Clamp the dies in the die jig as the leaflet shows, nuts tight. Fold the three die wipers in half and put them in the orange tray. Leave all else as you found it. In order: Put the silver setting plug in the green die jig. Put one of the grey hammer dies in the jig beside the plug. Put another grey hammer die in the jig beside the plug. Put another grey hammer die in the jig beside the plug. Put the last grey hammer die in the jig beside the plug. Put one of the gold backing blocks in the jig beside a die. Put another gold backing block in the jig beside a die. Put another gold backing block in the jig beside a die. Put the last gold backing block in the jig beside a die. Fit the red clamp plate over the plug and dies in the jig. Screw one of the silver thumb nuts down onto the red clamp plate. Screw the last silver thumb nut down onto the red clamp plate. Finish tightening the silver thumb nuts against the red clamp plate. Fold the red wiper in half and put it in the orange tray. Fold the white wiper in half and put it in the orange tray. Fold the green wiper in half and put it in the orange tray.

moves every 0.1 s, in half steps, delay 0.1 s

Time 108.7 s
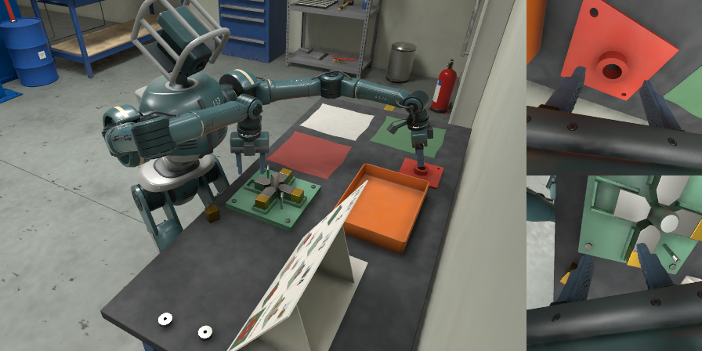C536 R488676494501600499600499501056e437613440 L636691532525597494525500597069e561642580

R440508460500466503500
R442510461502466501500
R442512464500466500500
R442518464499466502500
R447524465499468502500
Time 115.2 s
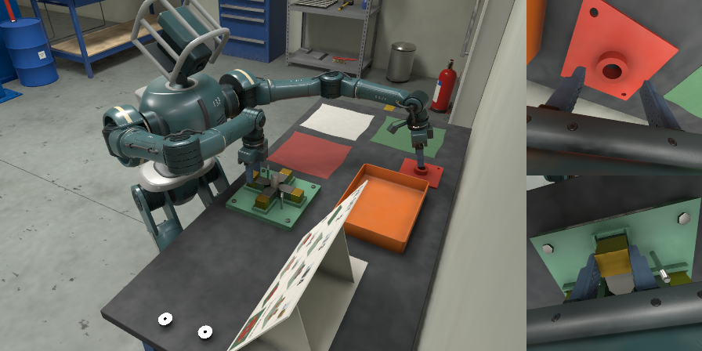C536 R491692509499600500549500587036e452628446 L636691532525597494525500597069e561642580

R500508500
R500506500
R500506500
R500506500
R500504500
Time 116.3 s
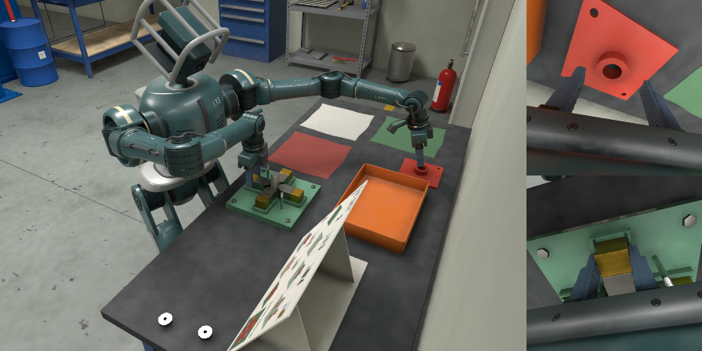C536 R491696509500600500550500587036e452630446 L636691532525597494525500597069e561642580

hold
hold
hold
hold
R500500500500500500515
hold
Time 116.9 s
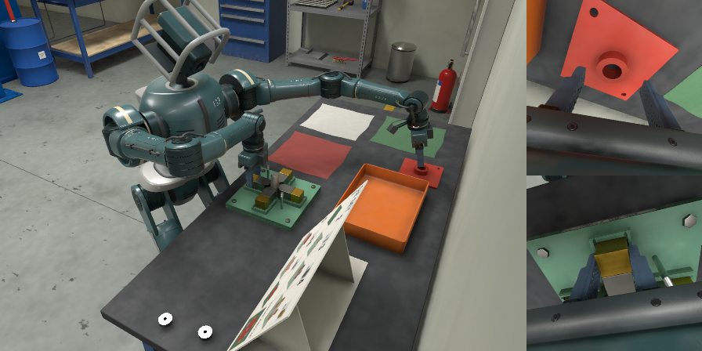C536 R491696509499600500549500587036e452630446 L636691532525597494525500597069e561642580

hold
hold
hold
hold
R499480502498500499505
R497456500
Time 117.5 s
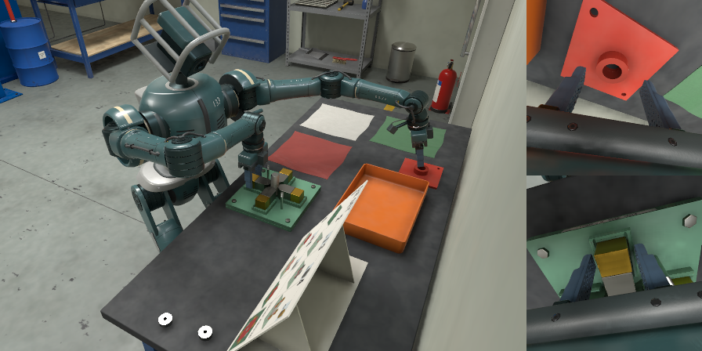C536 R491694509499600500550500587054e452629446 L636691532525597494525500597069e561642580

R494432491500504500500
R488424476501510498500
R475442446501518498500
R465468421500522500500
R461484405499524502500
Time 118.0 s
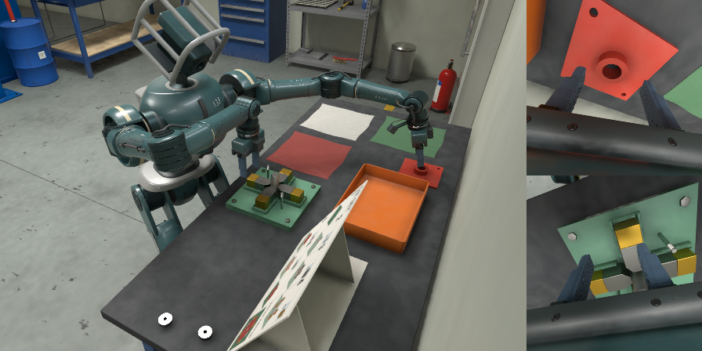C536 R487680501500600500557500582056e445623442 L636691532525597494525500597069e561642580

R460492404499524502500
R458496403500524500500e407504450
R459500401500524500500e405506456
R461502403500522500500
R461502403499522502500
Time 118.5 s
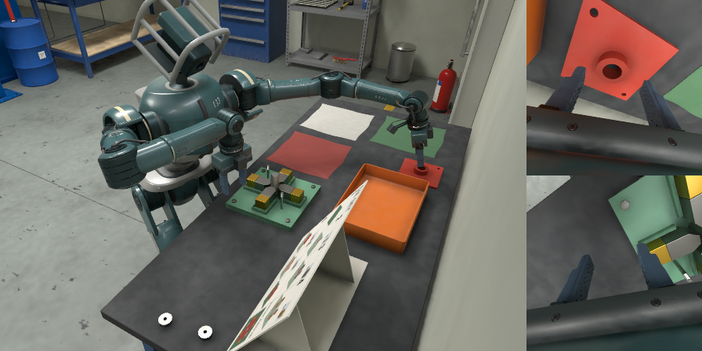C536 R475678473501600500575499566056e417625426 L636691532525597494525500597069e561641580

R462502404499522502500
R464502402499522502500
R462504401500522500500
R462506401500522500500e424514495
R461506403499522502500
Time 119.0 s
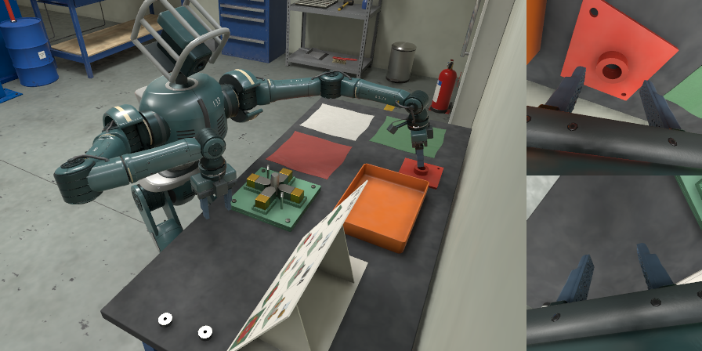C536 R465679448500600501587499550056e395630422 L636691532525597494525500597069e561642580

R462506404497520500500
R464506402497520500500
R462508401499520502500
R461510403500522500500
R462510404500520500500
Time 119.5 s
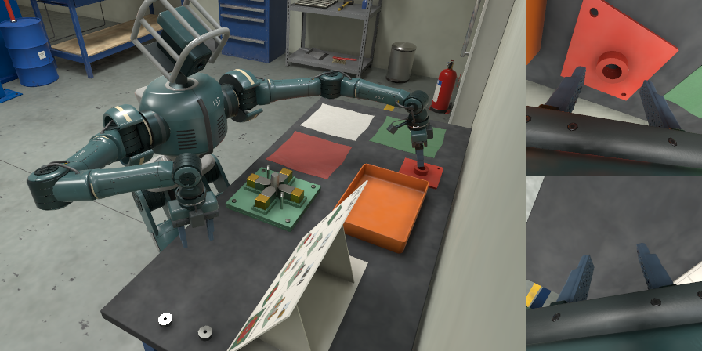C536 R456681425500600500594500535056e383633423 L636691532525597494525500597069e561641580

R462512404499520502500e474508505
R462514404497520500500e482504504
R462518404498520499500
R463526409498518499500
R469538421499514502500
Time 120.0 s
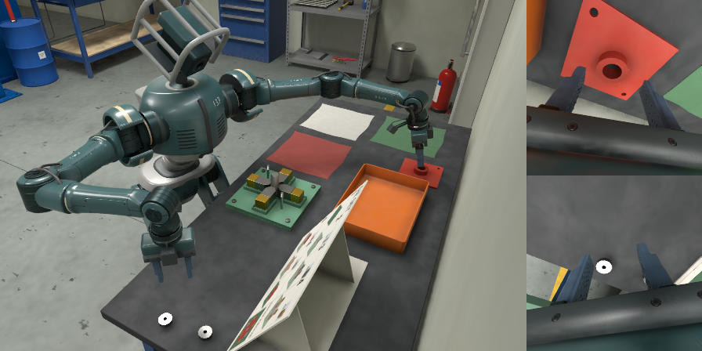C536 R446685400500600500599500517056e375636424 L636691532525597494525500597069e561641580

R476544439499512502500
R483540457499508502500
R487528470498506499500
R495514484
hold
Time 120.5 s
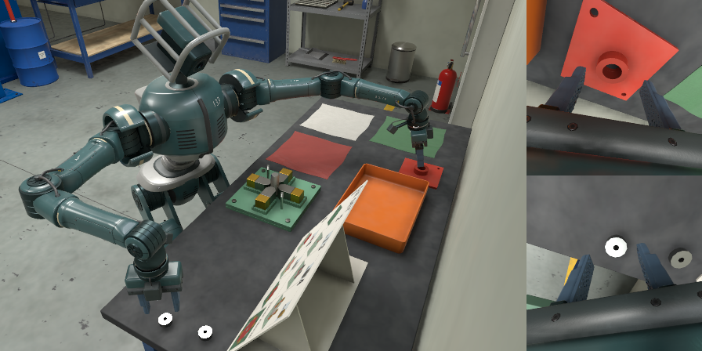C536 R440694387500600500600500508056e375640424 L636691532525597494525500597069e561641580

hold
hold
hold
L501504498
L504510498
L505518496
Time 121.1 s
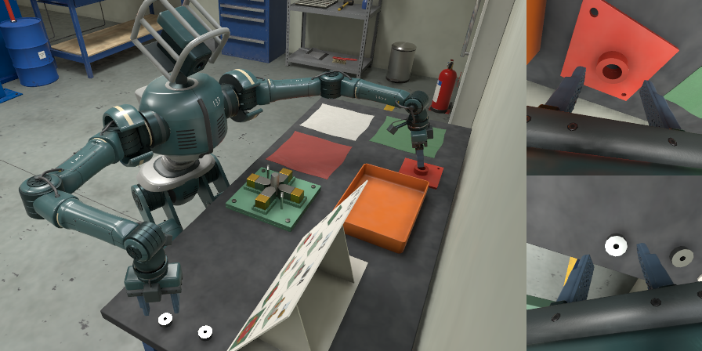C536 R441694387500600500600500508056e375640423 L636692532525597494525499597069e561642579

L505522496
L506524495
L508524496
L507522498
L506522499
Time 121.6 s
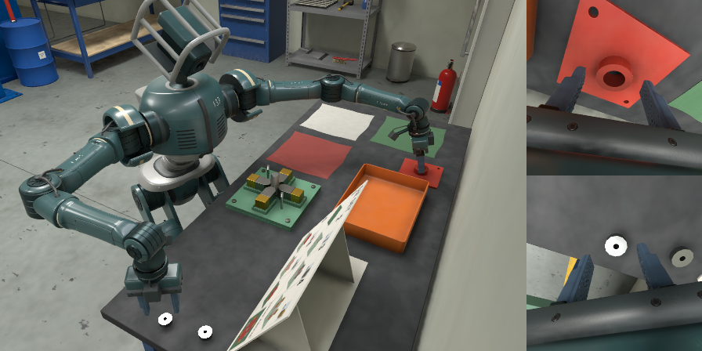C536 R441694387500600500600500508056e375640423 L638698531525597494525500597069e562644577

L506520499
L507518498
L504516498
L503510500
L502504501
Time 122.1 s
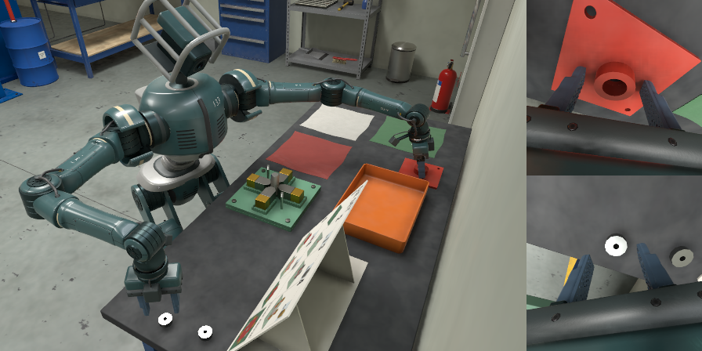C536 R441694387500600500600500508056e375640423 L639703531525597494525500597069e562646574

hold
hold
L500500500500500500460
L500500500500500500460
L500500500500500500460
L500500500500500500460
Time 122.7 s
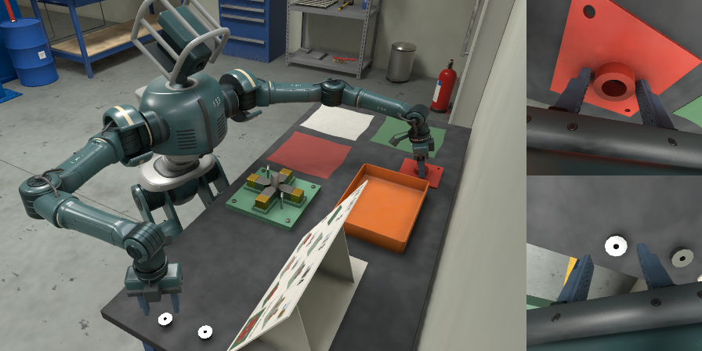C536 R441694387500600500600500508056e375640423 L639703531525597494525500597053e562646574

L500500500500500500460
L500500500500500500490
L500500500500500500490
L500500500500500500490
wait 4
L498484499
L498466499
L497438500498500499500
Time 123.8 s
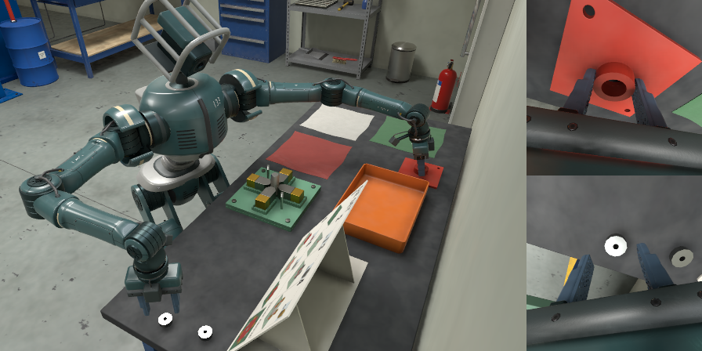C536 R441694387500600500600500508056e375640423 L639700531525597494525500597046e562645574

L496420502
L486416502498502499500
L472424497500506500500
L454438491500514500500
L438452486500520500500
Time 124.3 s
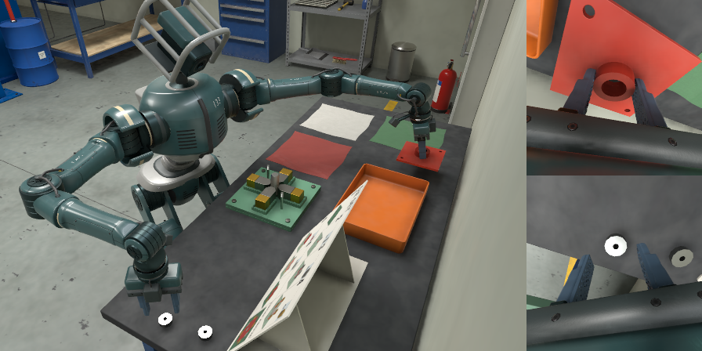C536 R441694387500600500600500508056e375640423 L635683531525597493528500596046e561639578

L429464481499522502500
L424470480499524502500
L423474479500524500500
L423476479500526500500
L421482478499526502500
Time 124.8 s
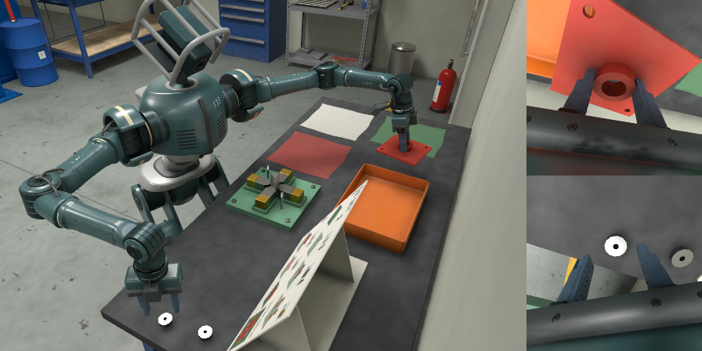C536 R441694387500600500600500508056e375640423 L614674526523596487549500587046e558638593

L421486478499526502500
L420488480500528500500
L420488480500528500500
L421490478499528502500
L423492479499528502500e494496515
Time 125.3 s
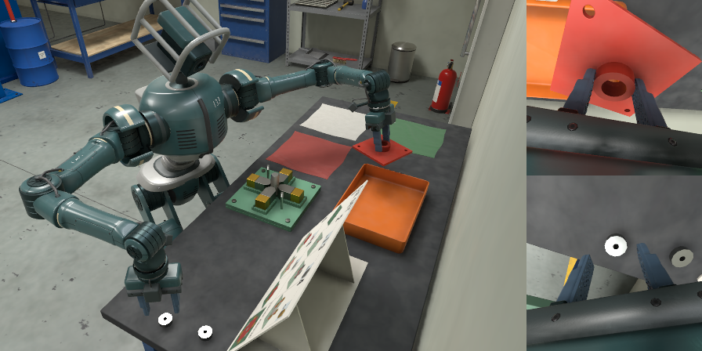C536 R441694387500600500600500508056e375640423 L595672521520596482567500574046e557639598

L424492480500528500500e496494509
L424492480500528500500e497496508
L424494480499528502500
L427494480499528502500
L427494480500528500500
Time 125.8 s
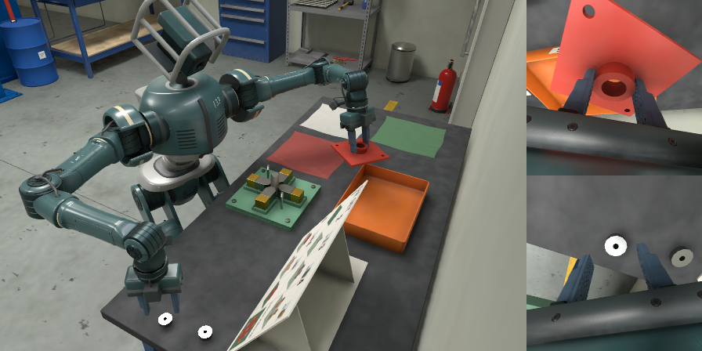C536 R441694387500600500600500508056e375640423 L575670516514596478584500554046e556638601

L424494480500528500500
L424494480500528500500
L426494482500528500500
L424496480500528500500
L423496479500528500500
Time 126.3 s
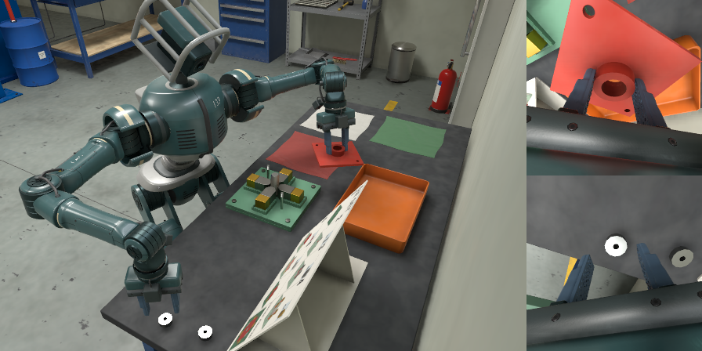C536 R441694387500600500600500508056e375640423 L554670511508596475596500529046e557637598

L423496479500528500500e505484476
L421498478499528502500e505480471
L421498478500526500500
L420498477500526500500
L421498478500526500500
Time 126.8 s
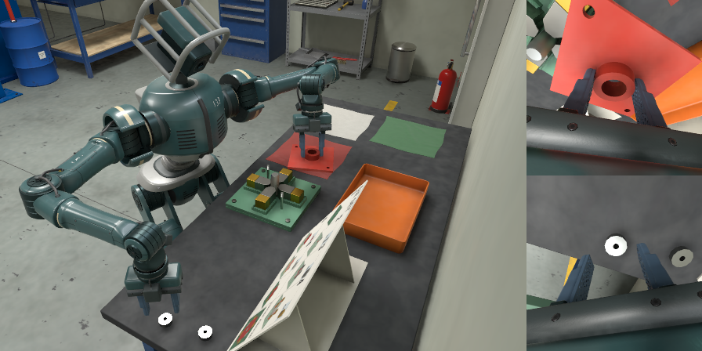C536 R441694387500600500600500508056e375640423 L533670506502596474600499504046e559633589

L421500478499526502500
L421502478499526502500
L424504478500524500500
L433508479500522500500
L445514483500520500500e499490454
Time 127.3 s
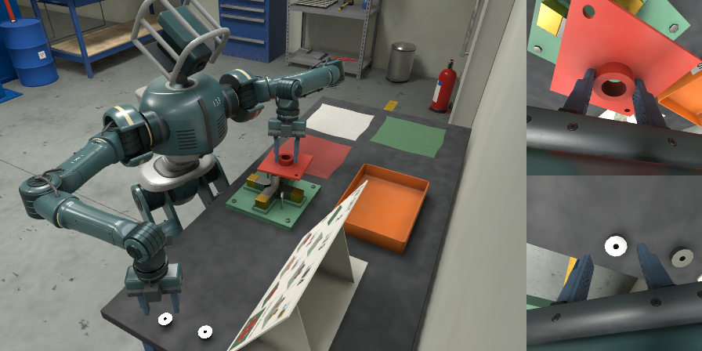C536 R441694387500600500600500508056e375640423 L513671500496597474598499482046e560629574

L463520489500514500500e501494473
L480520493
L492512497499502502500
hold
L502496501500500500500
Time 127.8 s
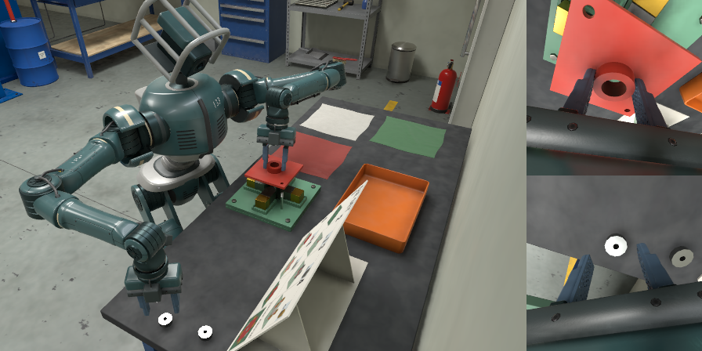C536 R441694387500600500600500508056e375641423 L507676499493596474597500475046e560629570

hold
L500498500
L502500501
L503502500501500498500
L503504500
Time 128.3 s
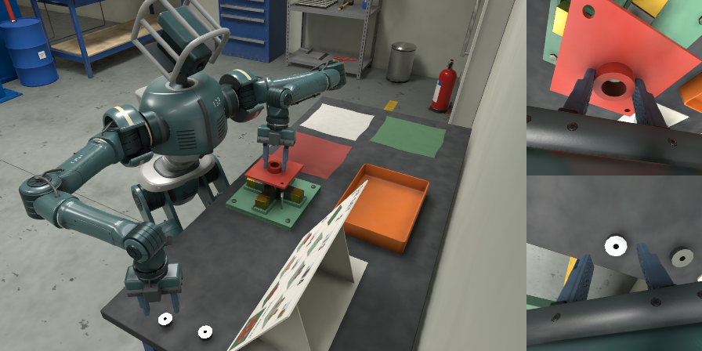C536 R441694387500600500600500508056e375641423 L508676499494597475597500475046e560629570

L500506500
L500506500
L500506500
L500506500
L499508502
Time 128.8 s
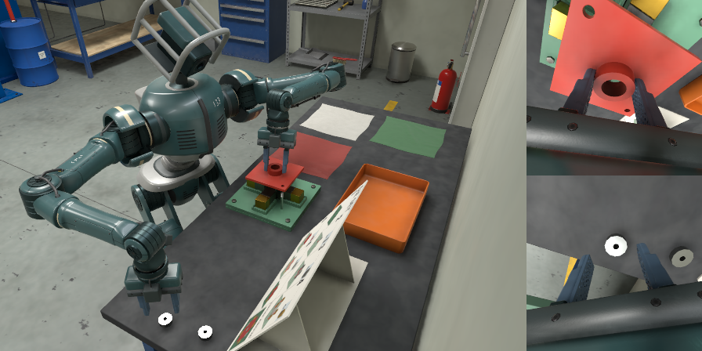C536 R441694387500600500600500508056e375641423 L508678498494597475597499475046e560630569

L499508502
L500508500
L500508500
L500510500
L500508500
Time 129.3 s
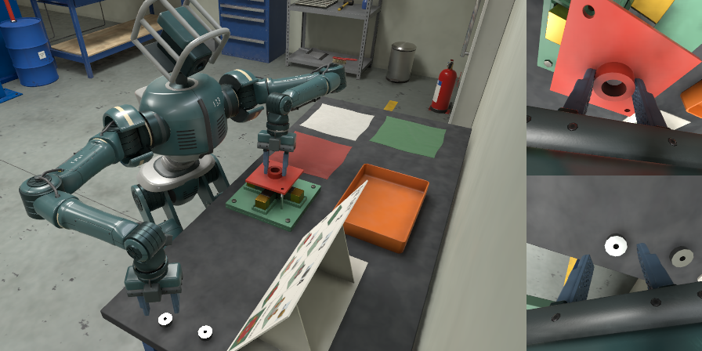C536 R441694387500600500600500508056e375641423 L508681498494597475597499475046e560632569

L502506501
L502506501
L500508500
L500510500
L500510500
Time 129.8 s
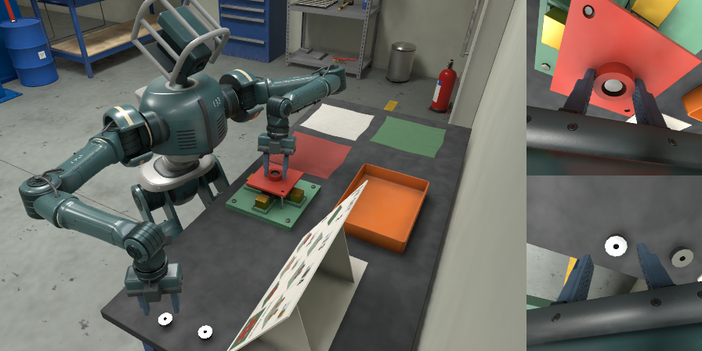C536 R441694387500600500600500508056e375641423 L508684498494597475597499475046e560633569

L500508500
L500508500
L500508500
L500508500
L500508500
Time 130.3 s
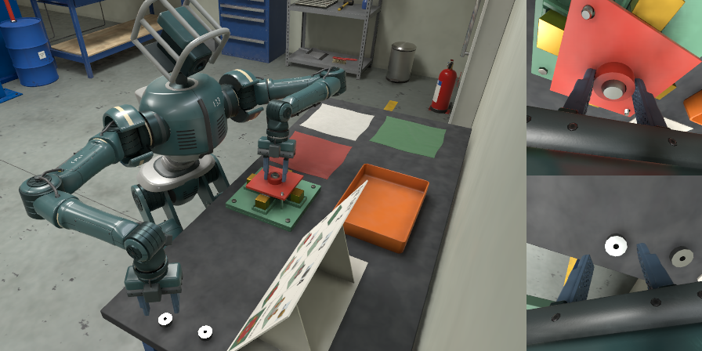C536 R441694387500600500600500508056e375641423 L508686498494597475597499475046e561634569

L500510500
L500510500
L500496500
hold
hold
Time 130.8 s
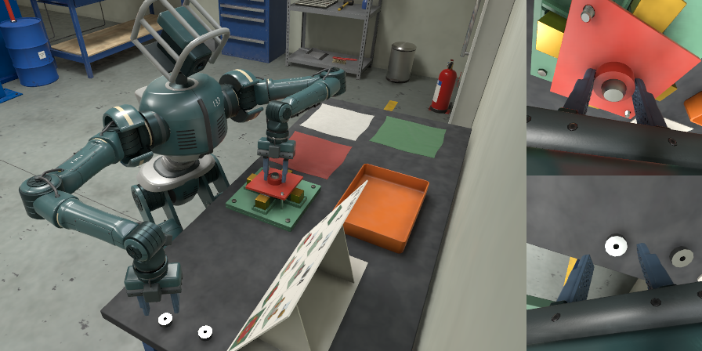C536 R441695387500600500600500508056e375641424 L508687499494597475597499475046e561635569

hold
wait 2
L500498500503500500500
L500496500
L500496500504502501500
L500496500504502501500
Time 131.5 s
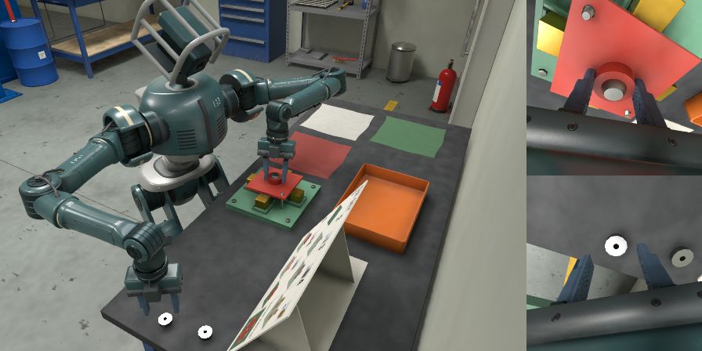C536 R441694387500600500600500508056e375641423 L508686498494597477597500475046e561634568

L500496500
L500496500503500500500
hold
hold
hold
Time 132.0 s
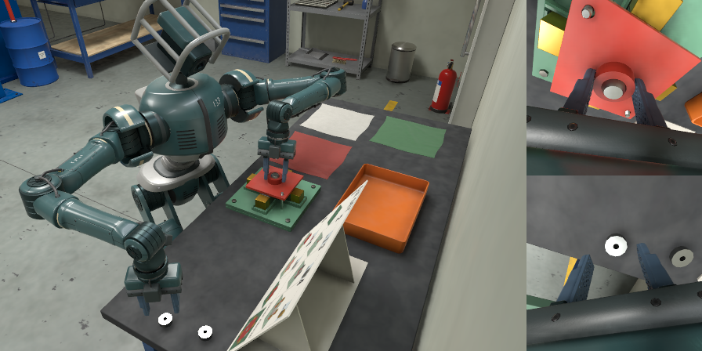C536 R441694387500600500600500508056e375641423 L508686498494598479597500474046e561634567

L498498499500502500500
L497498500
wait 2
L500500500
hold
L500502500
